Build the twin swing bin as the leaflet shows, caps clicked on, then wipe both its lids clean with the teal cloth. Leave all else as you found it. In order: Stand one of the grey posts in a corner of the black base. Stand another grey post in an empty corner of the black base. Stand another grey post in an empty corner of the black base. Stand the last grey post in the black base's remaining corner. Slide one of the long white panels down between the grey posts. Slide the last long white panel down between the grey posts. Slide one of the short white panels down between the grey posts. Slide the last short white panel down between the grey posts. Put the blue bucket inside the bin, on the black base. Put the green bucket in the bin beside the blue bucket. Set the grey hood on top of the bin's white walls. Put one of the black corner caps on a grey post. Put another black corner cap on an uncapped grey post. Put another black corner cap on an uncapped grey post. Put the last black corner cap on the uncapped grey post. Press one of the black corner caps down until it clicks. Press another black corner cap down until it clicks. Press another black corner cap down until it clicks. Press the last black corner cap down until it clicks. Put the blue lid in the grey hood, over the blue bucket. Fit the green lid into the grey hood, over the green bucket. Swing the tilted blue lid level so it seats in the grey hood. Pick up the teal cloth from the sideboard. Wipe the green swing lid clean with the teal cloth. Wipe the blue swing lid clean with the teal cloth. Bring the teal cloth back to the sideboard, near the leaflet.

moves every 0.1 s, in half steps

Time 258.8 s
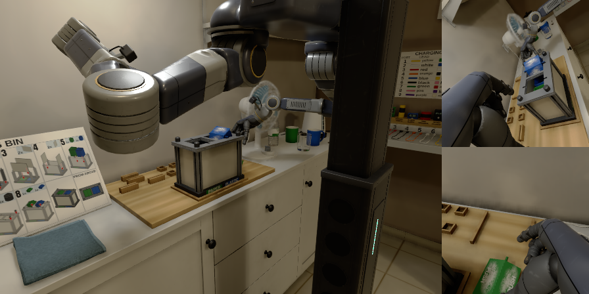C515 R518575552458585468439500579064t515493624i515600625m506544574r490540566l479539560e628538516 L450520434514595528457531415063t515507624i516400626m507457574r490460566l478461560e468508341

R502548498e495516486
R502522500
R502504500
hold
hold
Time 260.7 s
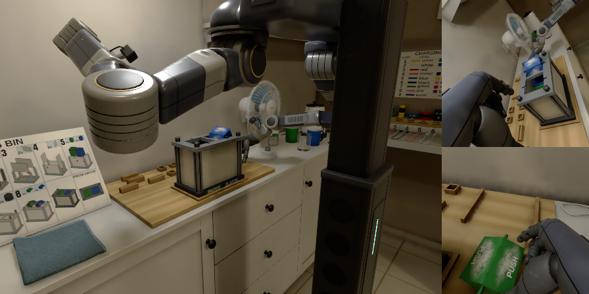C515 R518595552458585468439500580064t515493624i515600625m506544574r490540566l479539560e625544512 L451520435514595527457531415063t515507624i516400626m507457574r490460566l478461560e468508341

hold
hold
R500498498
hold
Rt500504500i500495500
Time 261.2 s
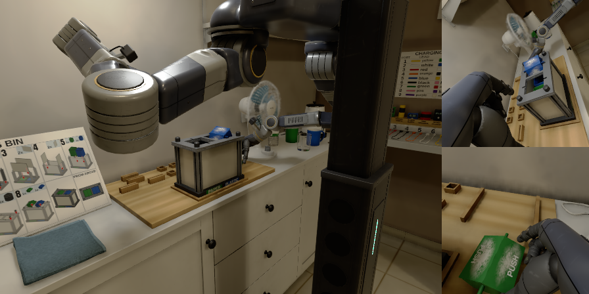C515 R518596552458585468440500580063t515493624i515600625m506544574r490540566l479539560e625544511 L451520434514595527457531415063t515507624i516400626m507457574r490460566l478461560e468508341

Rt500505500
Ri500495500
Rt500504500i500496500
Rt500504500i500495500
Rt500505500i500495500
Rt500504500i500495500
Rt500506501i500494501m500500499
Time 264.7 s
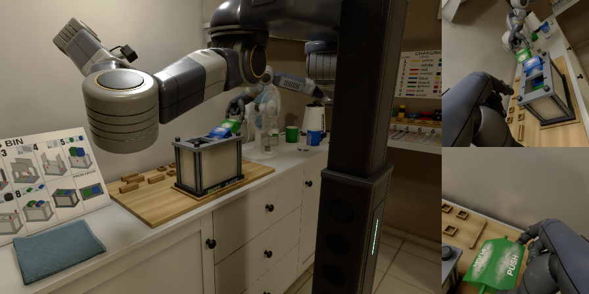C515 R514549546477596483436498577046t515504625i516588625m506544567r491540559l480539554e619523534 L451520435514595527457531415063t515507624i516400626m507457574r490460566l478461560e468508341

R477412457513496483500e430420567
R466426442515496481500e406420562
R457444429515496481500e387420554
R450466417515496483500e372430538
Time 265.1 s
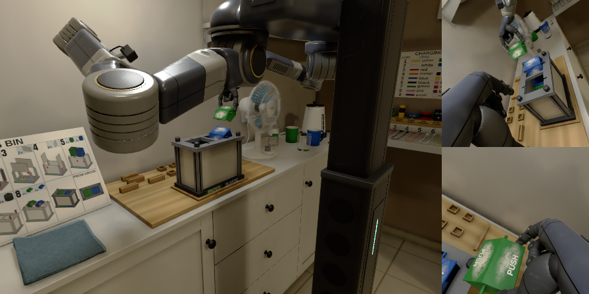C515 R507533534491599493434499575046t515504625i516588625m506544567r491540559l480539554e599505548 L451520435514595527457531415063t515507624i516400626m507457574r490460566l478461560e468508341

R448482413513496485500e365440521
R448494411513496485500
R448500409511496485500e353456484
R448502409511498485500e362430469
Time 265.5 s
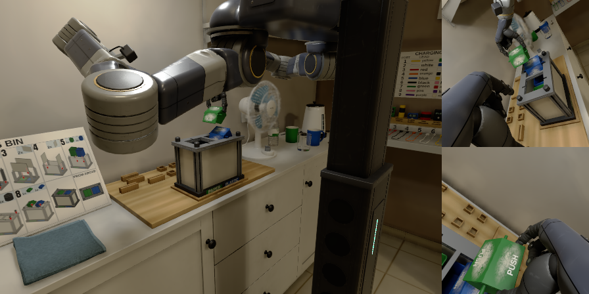C515 R494531513504600504431500573046t515504625i516588625m506544567r491540559l480539554e568494549 L450520434514595527457531415063t515507624i516400626m507457574r490460566l478461560e468508341

R450504411511496487500e375410452
R452518417513496487500e386418439
R459532425511496487500e395458433
R473536448507498491500e429496453
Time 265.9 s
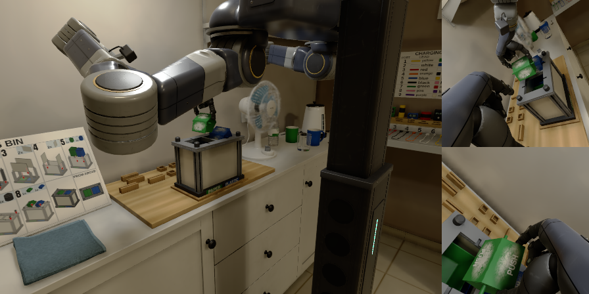C515 R484536496513598514430500571046t515504625i516588625m506544567r491540559l480539554e543478536 L450520434514595527457531415063t515507624i516400626m507457574r490460566l478461560e468508341

R486530471504498496500
R495516490
R502504498
hold
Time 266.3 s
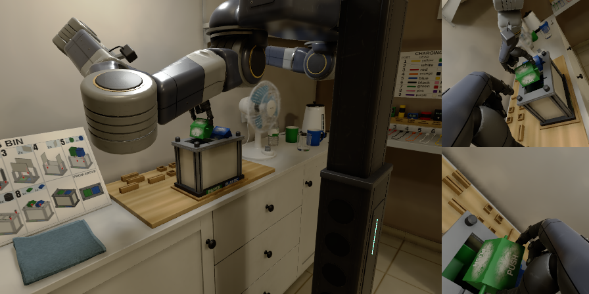C515 R483539494515598515429500571046t515504625i516588625m506544567r491540559l480539554e537480532 L451520435514595527457531415063t515507624i516400626m507457574r490460566l478461560e468508341

hold
R502514496500502502500
R502532494502502502500
R502542496
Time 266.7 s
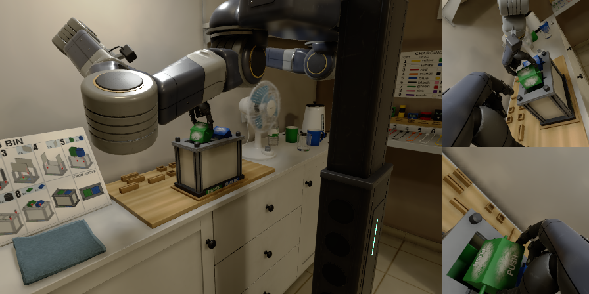C515 R483544493514598515430499571046t515504625i516588625m506544567r491540559l480539554e536482532 L450520434514595527457531415063t515507624i516400626m507457574r490460566l478461560e468508341

R502544498e492520497
R504536500e496514498
R504526502
R504518500
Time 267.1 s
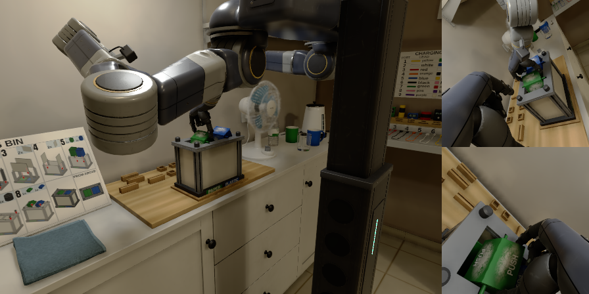C515 R483551493514598516430499571046t515504625i516588625m506544567r491540559l480539554e535486531 L450520434514595527457531415063t515507624i516400626m507457574r490460566l478461560e468508341

R502512500
hold
hold
hold
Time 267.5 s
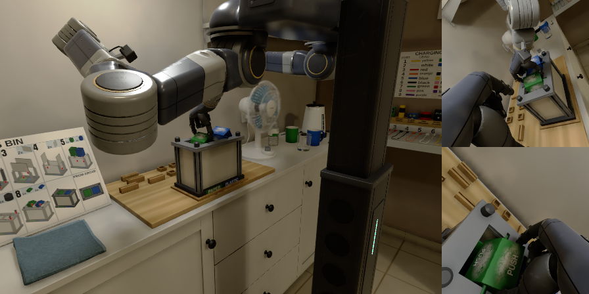C515 R483552493514598516430499571046t515504625i516588625m506544567r491540559l480539554e535487531 L450520434514595527457531415063t515507624i516400626m507457574r490460566l478461560e468508341

Rt501515500i501485500l500499500
Rt499500500i500499500l500500501
Rt500498500i500501500l500501500
Rt500498500i500502500l500501500
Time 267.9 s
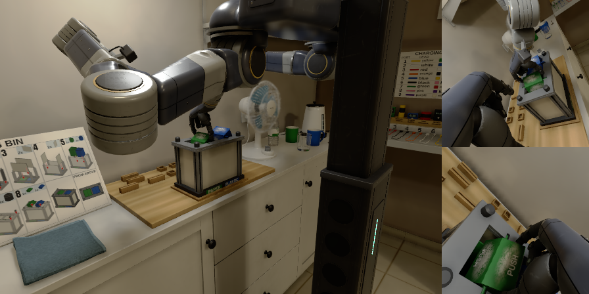C515 R483552493514598516430499571051t515501624i515590625m506544567r490540559l479539554e535487531 L450520434514595527457531415063t515507624i516400626m507457574r490460566l478461560e468508341

R504500500t500498500i500503500
Rt500493500i500508500m500500502r500500502l500500501
Rt501490499i500511499m500500505r500500503l500500503
Rt501494500i500507500m500500506r500500504
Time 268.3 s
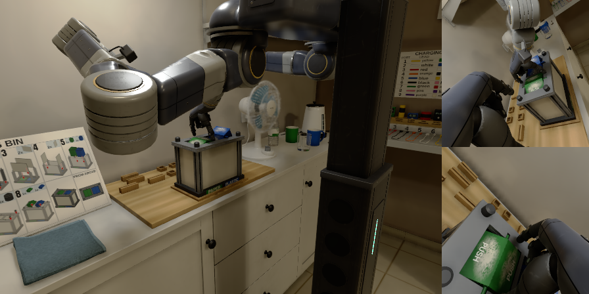C515 R483552493514598516430499571064t515493624i515600625m506544570r491540561l479539556e535487531 L450520434514595527457531415063t515507624i516400626m507457574r490460566l478461560e468508341

Rm500500505r500500504l500500503
Rm500500503r499501503l500500503
Rt500501500r500500502l500500502
Ri500499500m500500501r500500502
